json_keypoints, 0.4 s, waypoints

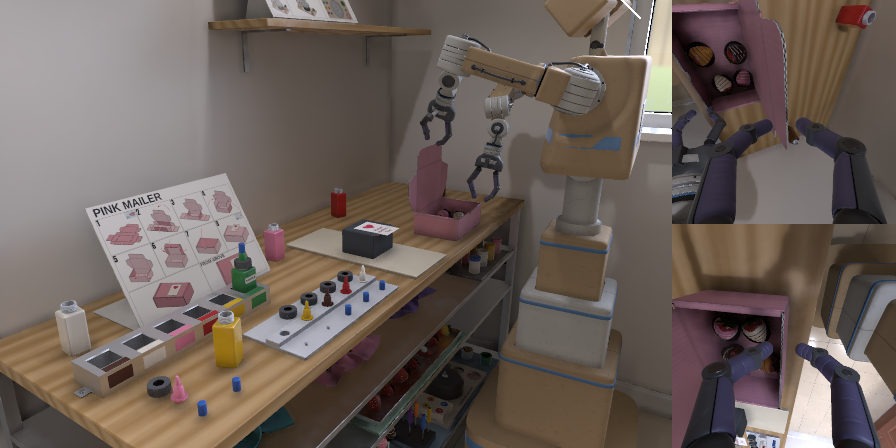R 328 -79 106, 14 17 -98, -99 3 -14, 25, tips 0 -21 146, 0 21 147. L 476 7 306, 34 -35 -87, 93 -3 37, 26, tips 0 22 146, 0 -21 146. Base. Camera -154 1665 578, 50 -81 -31, -85 -52 -1
{"right": {"points": [311.7, -99.5, 223.6, 350.7, -80.1, 109.5, 305.9, -78.9, 103.3], "thumb": [0.0, -21.0, 145.7], "index": [0.0, 20.8, 146.9]}, "left": {"points": [435.7, 49.5, 410.5, 497.6, 6.8, 314.3, 455.1, 8.0, 297.3], "thumb": [0.0, 21.6, 146.1], "index": [0.0, -20.8, 146.5]}, "base": [0.0, 0.0, 0.000]}

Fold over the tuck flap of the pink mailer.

{"right": {"points": [318.1, -99.3, 183.9, 357.9, -79.0, 70.2, 312.6, -78.1, 63.7], "thumb": [0.0, -21.2, 145.7], "index": [0.0, 21.2, 147.0]}, "left": {"points": [447.2, 46.4, 381.1, 509.7, 2.9, 285.5, 466.8, 4.0, 268.1], "thumb": [0.0, 21.9, 146.2], "index": [0.0, -21.1, 146.6]}}
